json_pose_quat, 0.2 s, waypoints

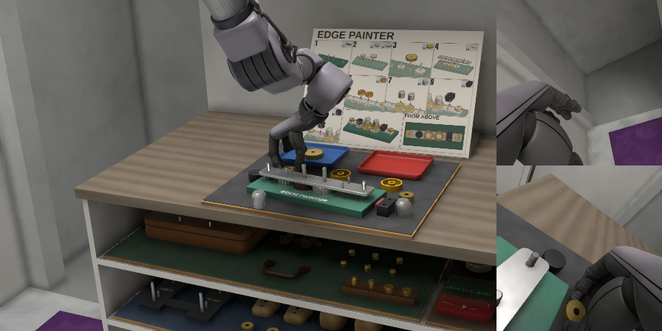R 470 -362 26, 0 1 -100, 48 87 1, 21, tips 16 26 124, 22 64 126, 5 61 126, -12 43 56, -28 40 51. L 592 425 230, 0 0 -100, -100 0 0, 96, tips 15 12 123, 26 -105 124, 5 -106 125, -16 -106 122, -40 -102 103. Base. Camera -985 -478 599, 92 13 -36, 11 -99 -7
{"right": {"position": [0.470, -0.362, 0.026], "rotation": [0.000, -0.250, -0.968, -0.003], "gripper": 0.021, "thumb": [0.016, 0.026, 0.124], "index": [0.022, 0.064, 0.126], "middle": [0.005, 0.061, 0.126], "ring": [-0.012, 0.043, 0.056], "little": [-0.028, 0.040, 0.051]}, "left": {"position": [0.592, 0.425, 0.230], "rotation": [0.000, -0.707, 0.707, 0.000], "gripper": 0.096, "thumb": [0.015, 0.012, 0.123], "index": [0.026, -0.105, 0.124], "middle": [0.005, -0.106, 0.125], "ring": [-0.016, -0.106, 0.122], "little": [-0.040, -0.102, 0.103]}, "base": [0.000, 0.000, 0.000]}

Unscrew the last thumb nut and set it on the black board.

{"right": {"position": [0.469, -0.362, 0.027], "gripper": 0.022, "thumb": [0.015, 0.027, 0.124], "index": [0.022, 0.064, 0.125], "middle": [0.005, 0.062, 0.125]}}
